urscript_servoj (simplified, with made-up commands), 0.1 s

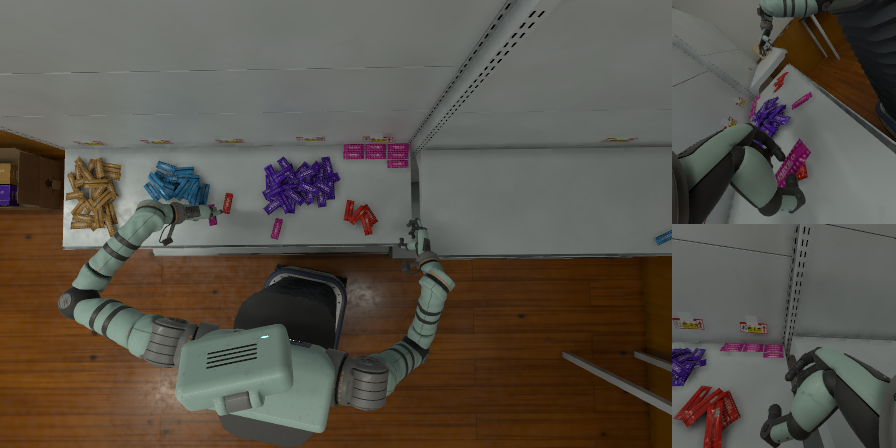R joints 14 32 22 129 83 -99 72, 474 -295 127, 16 59 -79, 97 -25 0, 22, tips 13 15 91, 14 63 92, 5 37 62. L joints 4 77 -2 118 117 -62 -31, 409 312 60, 6 -7 -100, -41 91 -9, 13, tips 15 -21 91, 14 -55 92, 5 -38 53. Torso joints 152. Base. Camera 413 -113 1174, 4 2 -100, 20 -98 -1
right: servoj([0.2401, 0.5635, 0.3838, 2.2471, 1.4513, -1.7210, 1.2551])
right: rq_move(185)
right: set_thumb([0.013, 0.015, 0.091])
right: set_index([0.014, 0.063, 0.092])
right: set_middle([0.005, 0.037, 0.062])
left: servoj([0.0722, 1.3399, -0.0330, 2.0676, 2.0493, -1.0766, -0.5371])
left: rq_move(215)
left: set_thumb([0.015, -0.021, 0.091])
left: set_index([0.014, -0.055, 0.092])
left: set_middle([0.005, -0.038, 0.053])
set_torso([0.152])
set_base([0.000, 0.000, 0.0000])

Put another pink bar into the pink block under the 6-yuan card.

right: set_thumb([0.014, 0.015, 0.091])
left: servoj([-0.0092, 1.3612, 0.0235, 2.0886, 2.0133, -0.9916, -0.4268])
left: rq_move(255)
left: set_thumb([0.015, -0.025, 0.090])
left: set_index([0.015, -0.050, 0.090])
set_base([0.000, 0.000, 0.0001])
